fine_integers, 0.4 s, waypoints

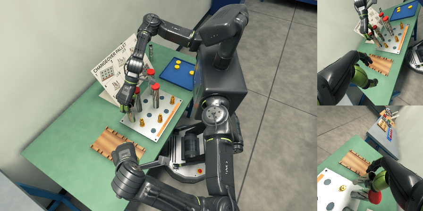R 423 101 237, 1 1 -100, 45 89 1, 24, tips 14 26 124, 23 63 125, 6 66 125, -10 43 56, -22 42 51. L 353 388 336, 0 -1 -100, -42 91 -1, 52, tips 15 -14 124, 24 -80 125, 6 -80 125, -10 -40 66, -22 -39 59. Base. Camera 242 568 977, 4 -55 -83, -100 -7 0
42312,10056,23693,7249,30500,119,2388,1438,2597,12407,2350,6342,12539,604,6627,12532,-965,4280,5593,-2186,4180,5115,35266,38756,33641,-6746,30649,-99,5156,1501,-1355,12447,2361,-7992,12518,613,-8030,12505,-957,-4037,6627,-2161,-3925,5950,0,0,0

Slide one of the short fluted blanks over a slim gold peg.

37763,7686,23621,6107,30853,69,882,1639,4674,11808,2278,5361,12246,578,5644,12161,-974,4303,5576,-2154,4181,5115,35260,38770,33606,-6750,30644,-102,5198,1510,-1316,12371,2325,-8000,12468,670,-8061,12561,-958,-4038,6639,-2147,-3933,5946,-11,19,1
